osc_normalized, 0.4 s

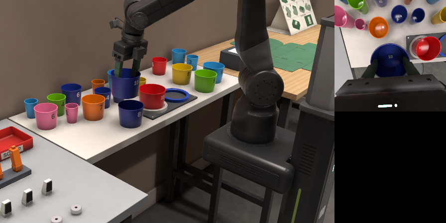R 422 220 970, 15 1 -99, 1 -100 -1, 68. Base. Camera -489 1200 1478, 54 -72 -42, -78 -62 6

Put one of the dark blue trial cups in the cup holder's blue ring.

[0.023, -0.600, 0.007, 0.000, 0.000, 0.000, -0.31, 0.000, 0.000, 0.000]
